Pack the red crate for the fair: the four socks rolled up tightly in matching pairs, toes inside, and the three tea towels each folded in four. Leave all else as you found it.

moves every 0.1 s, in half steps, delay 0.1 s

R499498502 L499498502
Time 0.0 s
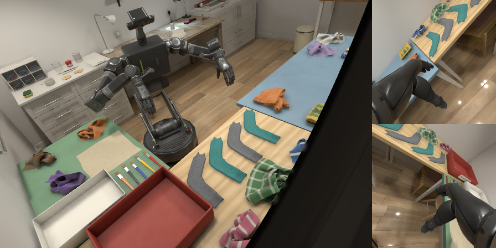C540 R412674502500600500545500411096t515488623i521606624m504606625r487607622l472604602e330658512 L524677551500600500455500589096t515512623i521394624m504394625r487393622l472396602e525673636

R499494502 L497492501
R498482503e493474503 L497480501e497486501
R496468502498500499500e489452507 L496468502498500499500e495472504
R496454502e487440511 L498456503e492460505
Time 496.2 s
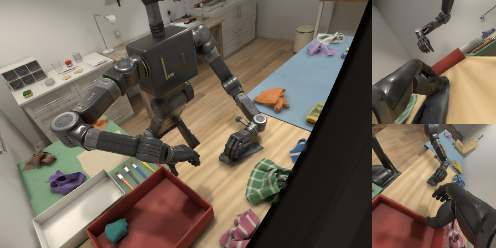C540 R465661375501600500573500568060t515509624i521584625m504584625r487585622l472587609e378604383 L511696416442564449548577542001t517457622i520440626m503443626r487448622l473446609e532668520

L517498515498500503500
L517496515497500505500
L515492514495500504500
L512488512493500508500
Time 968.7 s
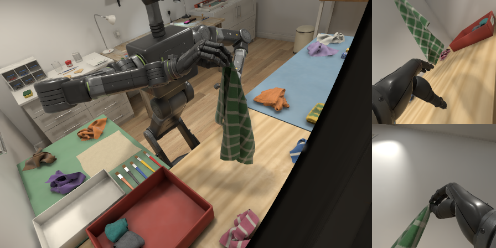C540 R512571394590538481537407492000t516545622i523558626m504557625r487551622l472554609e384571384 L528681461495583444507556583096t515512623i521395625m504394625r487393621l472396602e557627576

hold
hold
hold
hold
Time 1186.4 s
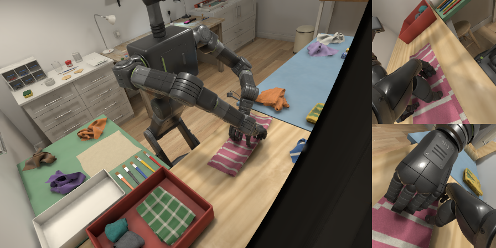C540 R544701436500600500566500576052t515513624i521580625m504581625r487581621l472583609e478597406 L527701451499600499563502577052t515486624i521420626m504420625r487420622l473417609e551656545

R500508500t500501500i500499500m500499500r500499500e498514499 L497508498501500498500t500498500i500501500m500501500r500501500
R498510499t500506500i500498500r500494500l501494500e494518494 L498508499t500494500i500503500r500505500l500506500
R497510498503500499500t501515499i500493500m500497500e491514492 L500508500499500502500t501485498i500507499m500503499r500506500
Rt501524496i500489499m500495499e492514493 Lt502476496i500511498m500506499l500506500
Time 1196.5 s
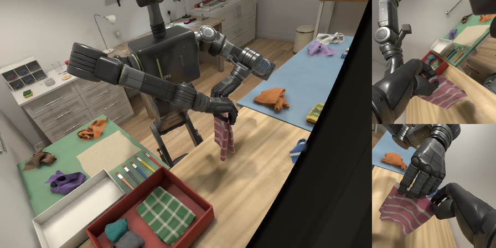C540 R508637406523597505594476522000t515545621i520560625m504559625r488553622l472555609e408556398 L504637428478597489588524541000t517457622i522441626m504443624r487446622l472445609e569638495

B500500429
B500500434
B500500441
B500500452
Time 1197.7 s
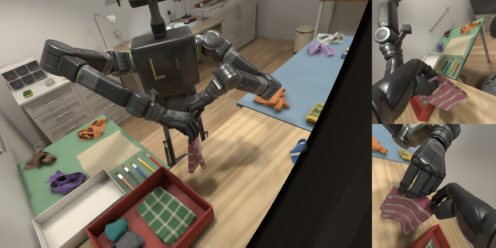C540 R475637392524597498597476490000t515545621i520559625m504559625r488553622l472555609e378556417 L478637415476597497597524510000t518457622i522441626m504443624r487446622l472445609e562638456

Lt500485494
hold
hold
Li499514495m501505498r500501499
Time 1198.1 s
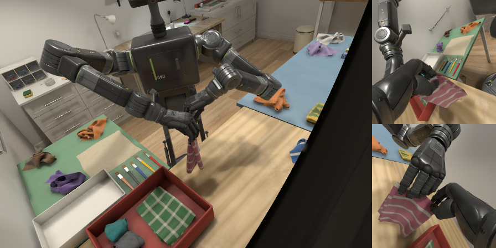C540 R475637392524597498597476490000t515545621i520559625m504559625r488553622l472555609e378556417 L478637415476597497597524510000t518457622i522440626m504443624r487446622l472445609e562638456

hold
hold
Lr500502500
hold
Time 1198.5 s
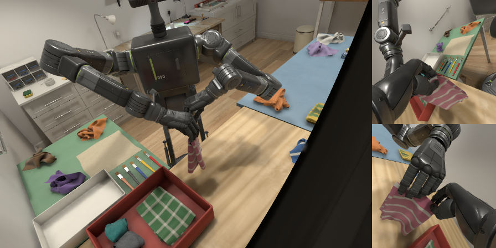C540 R475637392524597498597476490000t515545621i520559625m504559625r488553622l472555609e378556417 L478637415476597497597524510000t518457622i522440626m504443625r487446622l472445609e562638456

hold
hold
hold
hold
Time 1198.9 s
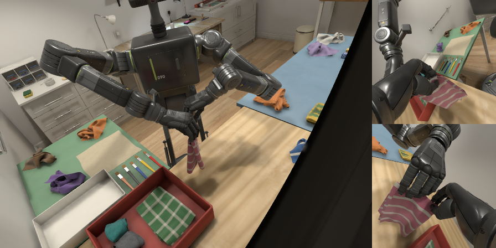C540 R475637392524597498597476490000t515545621i520559625m504559625r488553622l472555609e378556417 L478637415476597497597524510000t518457622i522440626m504443624r487447622l472445609e562638456

hold
hold
hold
hold
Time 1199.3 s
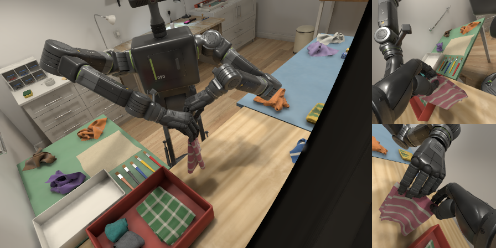C540 R475637392524597498597476490000t515545621i520559625m504559625r488553622l472555609e378556417 L478637415476597497597524510000t518457622i522440626m504443624r487447622l472445609e562638456

hold
hold
hold
R495492492500502500500 L498492492
R490486482499504497500 L497486482499498502500
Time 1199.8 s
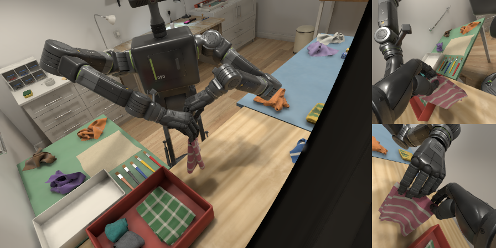C540 R475637392524597498597476490000t515545621i520559625m504559625r488553622l472555609e378556417 L478637415476597497597524510000t518457622i522440626m504443625r487447622l472445609e562638456

R485480470499508495500 L495480469500496504500
R482476461499510495500 L494474459500496504500
R479472453499512495500 L494472452500496504500
R476472451499512495500 L493472449499496506500
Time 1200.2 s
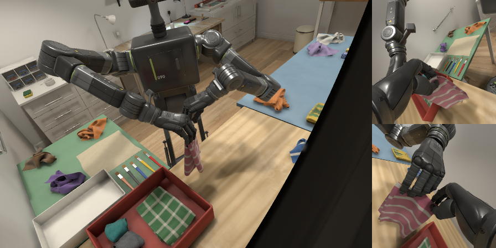C540 R473633385527596495595473484000t515545621i520560625m504559625r488553622l472555609e375556418 L477633407474596496596527512000t518457622i522440626m504443624r487446622l472445609e560637452

R476474451499512495500 L491472448499494506500
R477476449498512496500 L493474446499494506500
R477480449498512496500 L493478446499494506500
R475482448499512495500 L493482446
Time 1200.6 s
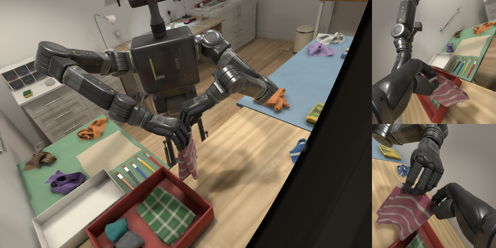C540 R468628374530595492592469477000t515545621i520560626m504559625r488553622l472555609e372557419 L475628395469595495594531515000t518457622i522441626m504443624r487445623l472444610e555634446

R474488450499512495500 L493488446498494503500
R475492448499514495500 L493492446497494505500i498514495r501505497
R475496448499514495500i500486495 L492496444499496506500r501506497
R474498447496514495500 L491496441r501507497
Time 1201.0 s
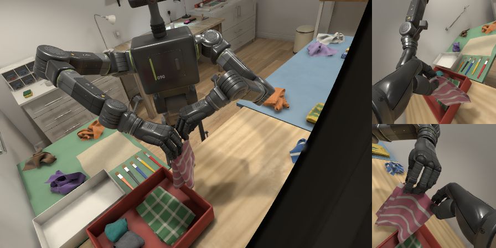C540 R464626363533594489588466469000t516545621i520560626m504558625r488553622l472555609e370559418 L473626383466594494592534517000t517457622i521441626m504443625r487443623l472444610e550632440

R471498443496514495500 L489498440498498503500l501502500
R471498443496514495500t501513494 L489498440498498503500
R470500445498514496500 L490498438
R470500445498516496500 L490496438498498503500t501484493
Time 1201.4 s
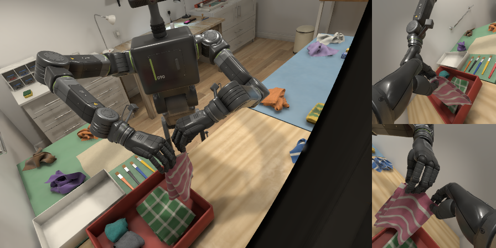C540 R459626351535592484584462461000t516545621i522561626m504558625r488553622l472555609e368563417 L471626369464593494591537517000t517457622i521441626m504443625r486443624l472445610e542628434

R472500446496516495500 L489498440498498503500
R473498449496514495500 L490498443498498503500
R475498452498514496500 L493496446498498503500
R476498455498514496500 L495498450
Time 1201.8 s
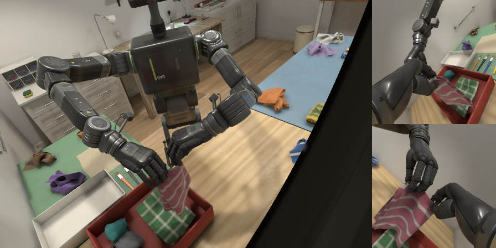C540 R453626339536591479578458453000t517546621i522561626m504558625r488553622l472555609e368567415 L467626356461592493590539517000t516457622i520441626m504443625r486441624l473446610e533622428

R479502462495514497500 L495500457492502498500
R480506467495514497500 L495504462487508494500
R481516470497514498500 L495514466479512492500
R482528473497514498500 L494524471474516489500
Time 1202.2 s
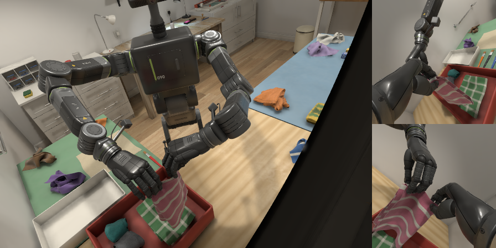C540 R450627331536589474572455447000t517546621i522561626m504557625r488553622l472555609e368570414 L465627347462592490592539510000t516457622i520441626m504443625r486441624l473446610e524614423

R487534478497512498500 L497530477473518486500
R493534484498510496500 L501532487474518489500
R498534492498508499500 L506532494472518492500
R502534497500506500500 L508532498471518494500
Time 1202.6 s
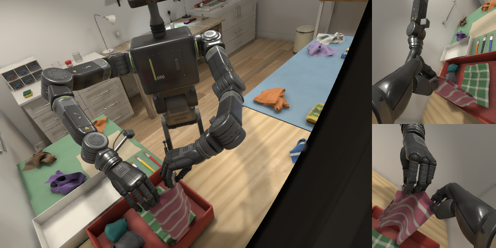C540 R448634326536588470567453442000t517546621i522561626m504558625r488553622l472555609e368576412 L464634342467592478594531490000t517457622i520441626m504443625r486442624l473446610e516609421

R503530499500506500500 L509528501472518497500
R502528501 L508526502475516499500
R501524503 L507520504481512500500
R499518502499502502500 L505512503487508499500
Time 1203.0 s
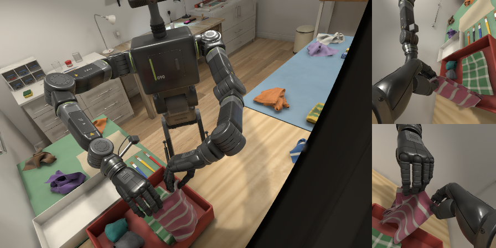C540 R448640326535588469565453440000t517546621i522561626m504558625r488553622l472555609e368581411 L464640341465587466593526472000t517457622i520441626m504443625r487444623l473446610e517613422

R499508502 L505506503493504500500
hold
hold
hold
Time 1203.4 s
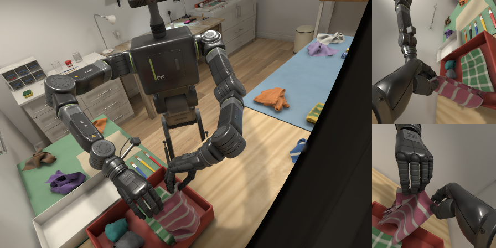C540 R448641326534588468565453440000t517546621i522561626m504558625r488553622l472555609e368582410 L464642341464586463592524469000t517457622i520441626m504443625r487444623l473446610e517615422

hold
hold
hold
hold
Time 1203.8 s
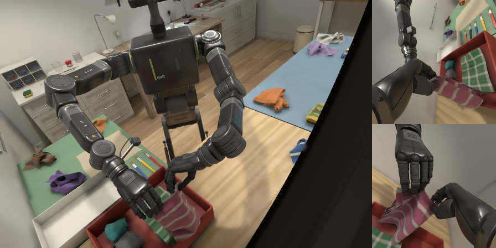C540 R448641326534588468565453440000t517546621i522561626m504558625r488553622l472555609e368582410 L464642341464586463592524469000t517457622i520441626m504443625r487444623l473446610e517615422

hold
hold
hold
hold
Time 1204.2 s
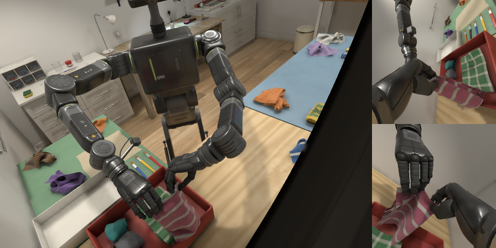C540 R448641326534588468565453440000t517546621i522561626m504558625r488553622l472555609e368582410 L464642341464586463592524469000t517457622i520441626m504443625r487444623l473446610e517615422

hold
hold
hold
hold
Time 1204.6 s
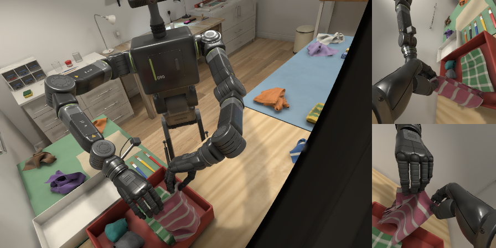C540 R448641326534588468565453440000t517546621i522561626m504558625r488553622l472555609e368582410 L464642341464586463592524469000t517457622i520441626m504443625r487444623l473446610e517615422

hold
R499494502 L505490503497500501500
R499488502500502500500 L505484503497502501500
R498482503502502501500 L504476505
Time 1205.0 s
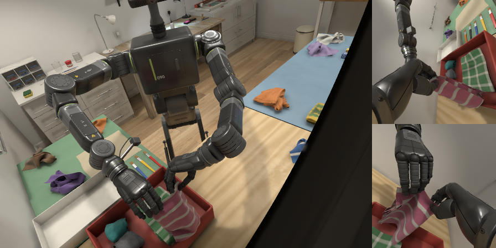C540 R448641326534588468565453440000t517546621i522561626m504558625r488553622l472555609e368582410 L464641341464586463592524468000t517457622i520441626m504443625r487444623l473446610e517615422

R499478506501502503500 L501474505500504500500
R496478507501502503500 L499474509500504500500
R495480509502504504500 L498474511500504500500
R492484509 L498480511499504502500
